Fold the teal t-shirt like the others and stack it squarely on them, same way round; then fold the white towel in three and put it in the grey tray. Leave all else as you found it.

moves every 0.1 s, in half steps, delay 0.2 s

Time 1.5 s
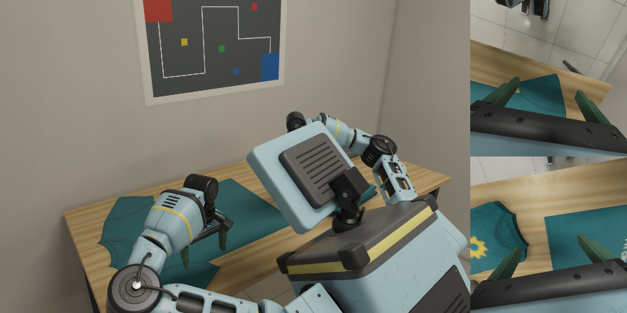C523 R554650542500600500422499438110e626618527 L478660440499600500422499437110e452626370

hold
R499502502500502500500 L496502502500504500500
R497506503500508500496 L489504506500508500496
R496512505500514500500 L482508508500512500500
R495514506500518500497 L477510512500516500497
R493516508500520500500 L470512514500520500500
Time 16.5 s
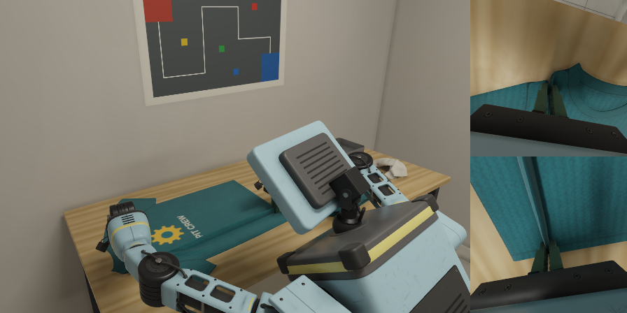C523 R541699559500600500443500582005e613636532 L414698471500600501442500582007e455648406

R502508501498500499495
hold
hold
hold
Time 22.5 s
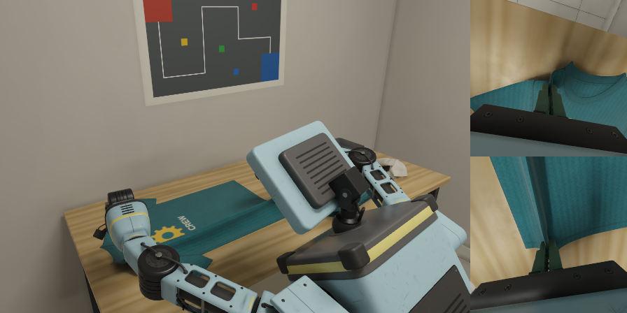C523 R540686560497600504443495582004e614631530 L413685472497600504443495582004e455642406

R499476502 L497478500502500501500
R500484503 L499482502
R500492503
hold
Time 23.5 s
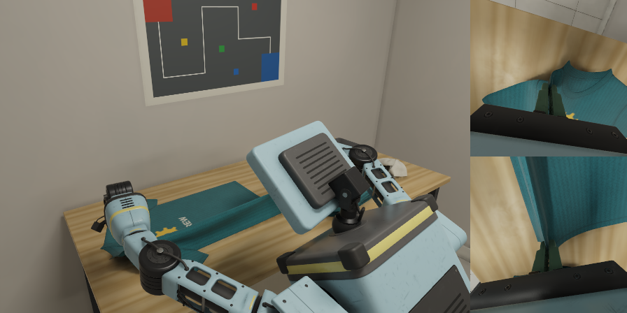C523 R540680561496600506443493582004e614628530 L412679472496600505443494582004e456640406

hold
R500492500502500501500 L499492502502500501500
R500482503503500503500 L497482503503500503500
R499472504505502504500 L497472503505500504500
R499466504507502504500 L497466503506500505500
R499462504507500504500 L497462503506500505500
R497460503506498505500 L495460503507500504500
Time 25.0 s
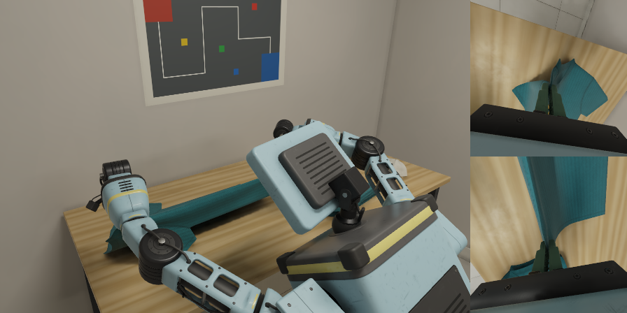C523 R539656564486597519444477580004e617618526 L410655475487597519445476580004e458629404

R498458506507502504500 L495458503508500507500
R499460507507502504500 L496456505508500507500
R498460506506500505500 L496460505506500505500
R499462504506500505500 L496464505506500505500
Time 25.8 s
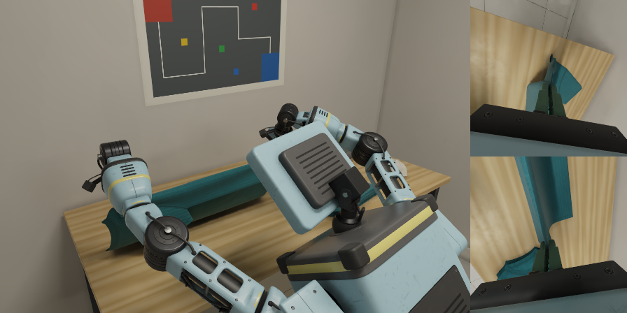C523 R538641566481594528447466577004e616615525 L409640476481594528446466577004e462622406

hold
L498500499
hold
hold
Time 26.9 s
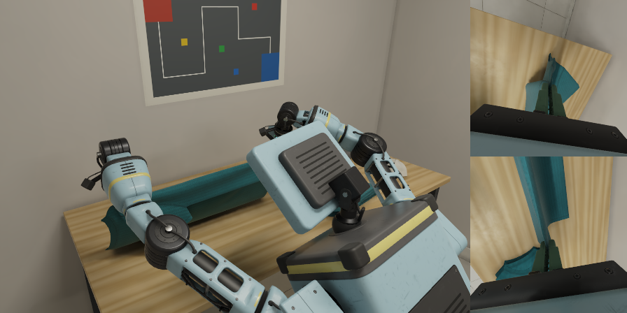C523 R538641565481594528447465577004e617615525 L409639476480594528447466577004e461622405

R519518474502500501500e535516512 L519520472504500501500
R522524471503500503500e537526516 L522524469
R522526469503500503500 L522526469503500500500
R523528467 L522528469503500503500e481518439
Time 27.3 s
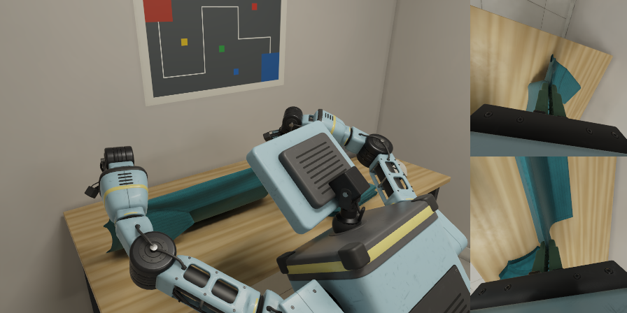C523 R542646559479593531447463576004e625619527 L413644470479593530447463576004e454627391

R522528469502500501500 L523528467e486518440
R523530470503500503500e532524509 L524530466503500500500e487520444
R523530470e528532511 L522532469503500500500e490520447
R522530471503500500500 L522532469502500501500
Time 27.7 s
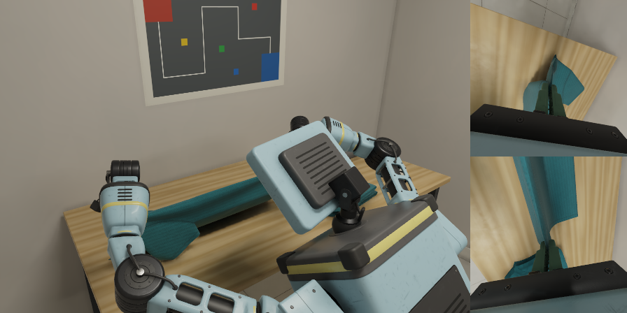C523 R547651553477592532448461576004e633623529 L418650464477592532447461575004e451631378

R520530470503500500500 L522530469502500501500
R520532470502500501500 L522530469
R520532470 L520532470502500501500
R522532471502500501500 L520532470
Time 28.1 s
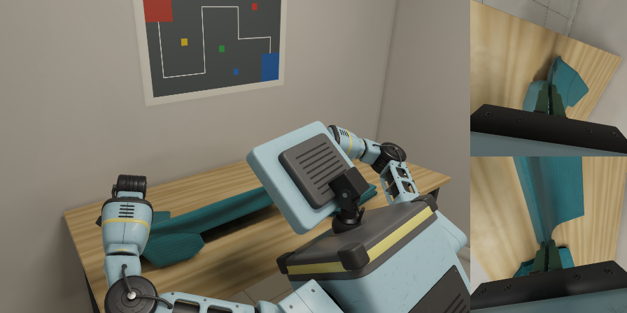C523 R551658546477591534448459575004e639628530 L422657457476591533447459575004e450636368

R522530471 L520532470
R518530473 L519530472
R515528476 L517528475503500500500
R514522480 L514522480
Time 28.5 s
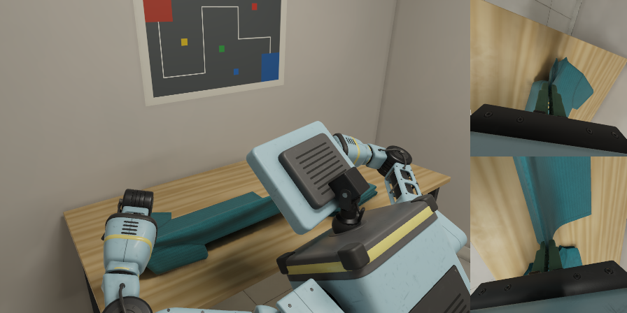C523 R556666539476591534448458575004e644631531 L427664450476591534448458574004e450640360

R512514486 L510516485
R505508494 L505510491
hold
hold
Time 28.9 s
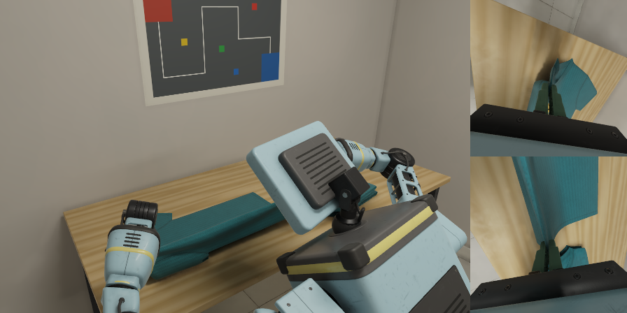C523 R558669537476591534448458575004e646632530 L429668448476590535448457574004e450642355

R500500500502500501500
L500498500
hold
hold
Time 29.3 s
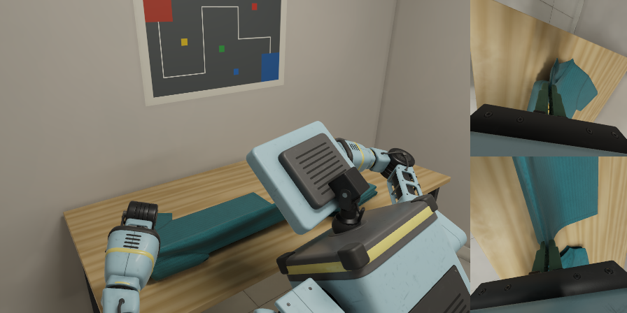C523 R558669537476591534448458575004e646633531 L429668448476591535448458574004e450642355

hold
R504504495 L501504496
R508510491 L505510491
R510516488 L507516485
R512522484 L510522482499502502500
R513524482 L513526479
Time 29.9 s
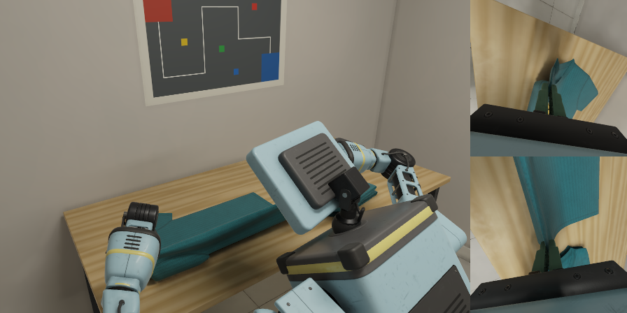C523 R559670535476591535448458574004e647634530 L430669446476591535448457574004e450643353

R514526480 L514526478
R514526480 L513526479
R514528480e513504498 L513526479
R514528480501500498500 L513528479
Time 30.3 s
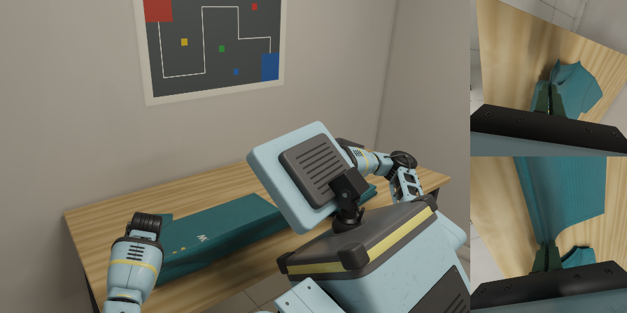C523 R562676531476591535448458574004e650636531 L433675441476591535449458575004e452646348

R514526480 L513528479
R514528480 L514526480
R514528483 L514528480
R514528483 L511528481
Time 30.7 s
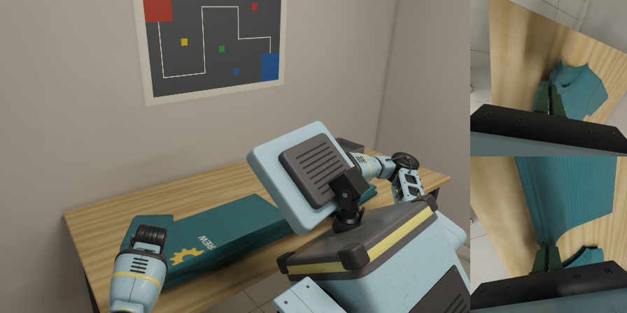C523 R565683526476591535448458574004e652638530 L436682437476591535449458575004e453648342

R513528482 L511528481
R511528481 L513530479
R513528482 L513528482
R514526483 L512526484
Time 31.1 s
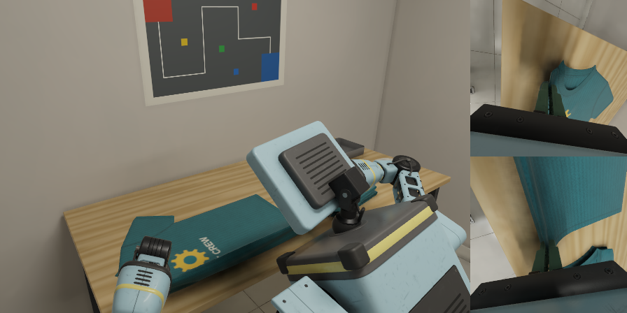C523 R568689522476591535448458574004e653640530 L439688433476591535449458575004e455650337

R513524485 L512524484
R509520487 L507518485
R505514491 L505512491
R504506495 L504508495
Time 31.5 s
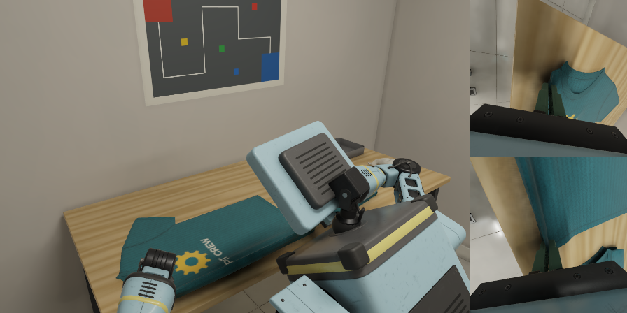C523 R571694519476591535448458574004e654643530 L441693429475591535449458575004e457652333

hold
hold
R500500500
hold
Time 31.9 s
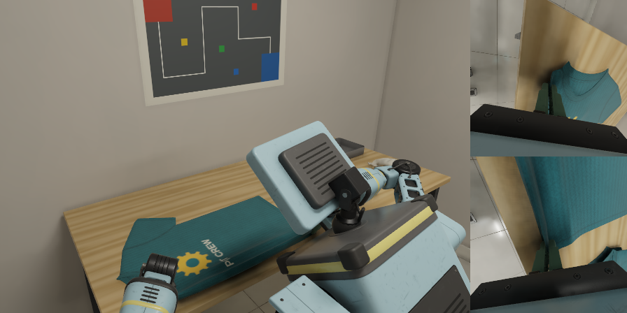C523 R571695518476591535448458574004e655643530 L442694429476591535449458575004e458652333

R500500500500500500514 L498500499500500500514
hold
R499502502499500502528 L500498500500500500527
hold
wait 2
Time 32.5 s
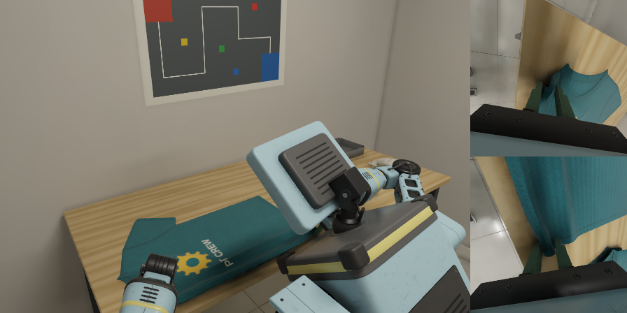C523 R571695518476591534448458575035e655644530 L441694429476591535449458575036e458652333

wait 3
R503498503498500499500 L497500497498500499500
R507496504 L492498493
R513494506497500497500 L487494491498500499500
R518492510 L482490487497500497500
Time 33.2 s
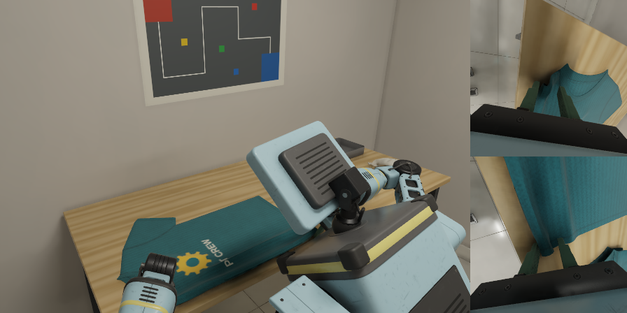C523 R572695519476591534448459575035e656644530 L441694428476591534448459575036e458652332

R518490513498500499500e528494489 L480490486497500497500
R518488513497500497500 L483488486497500497500
R515486510497500497500 L486488488
R512486508497500497507 L490486494497500497506
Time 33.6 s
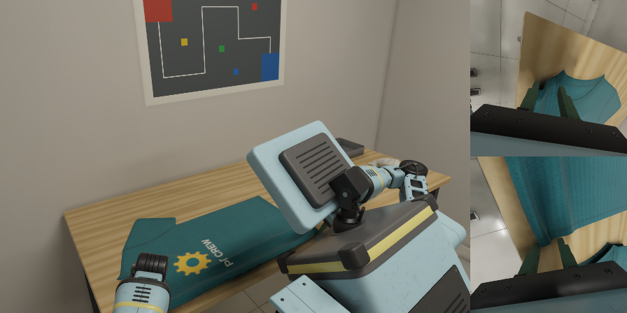C523 R575693521478592532447461576035e661643528 L437692425478592532448461576036e458651331

R506484505493500496500 L493484499491500495500
R503482503488500492512 L496482502488500492511
R499478504487500491500 L496478505488500492500
R495474506487500491507 L495474506487500491506
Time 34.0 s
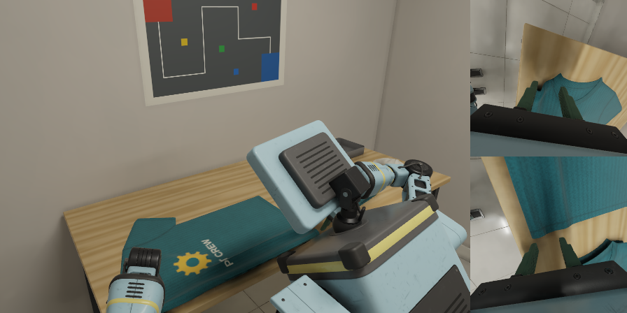C523 R577689523482595525446469578047e662642527 L435687425482595526446469578048e457650334

R493470508488500490500 L495470509487500491500
R491468511488500490505 L492466512487500491506
R490464512487500491500e484492507 L491464513487500491500e486474544
R491464513488500492500e476480503 L492466512488500492500
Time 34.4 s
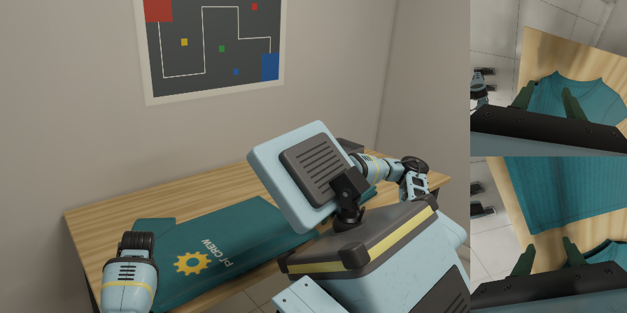C523 R575682525489598516444481580059e658639529 L434680427490598516444481581060e453648343

R496478507494500495500 L496476507493500496500
R499492502498500499500
hold
hold
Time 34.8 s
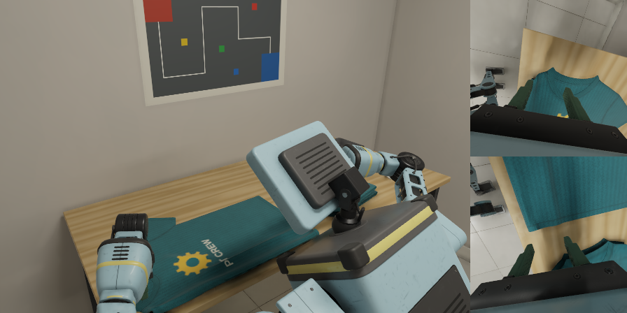C523 R575678526492599511443486581059e655636529 L433677428492599512444486582060e452643348

B501500500
B509502497
B523506493
B537510489
B547512486
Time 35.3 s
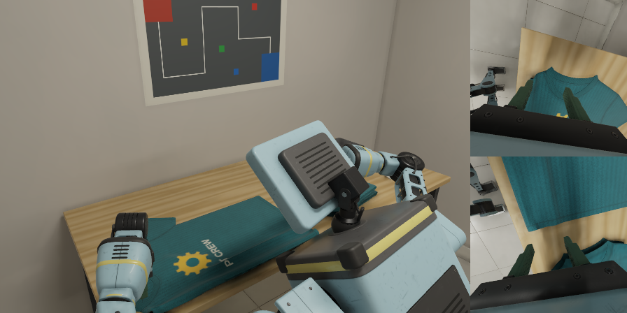C523 R573677528491599512444486582059e653636531 L431676432492599512445485582060e448643352

R496502502 B551513485
B548512485
B539510488
B526507492
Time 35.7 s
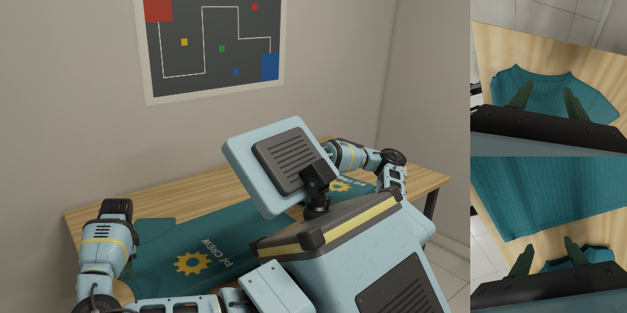C523 R559678545493599512448486584059e641636542 L412677456493599512449486585060e428643372

L503496497 B511503497
hold
hold
hold
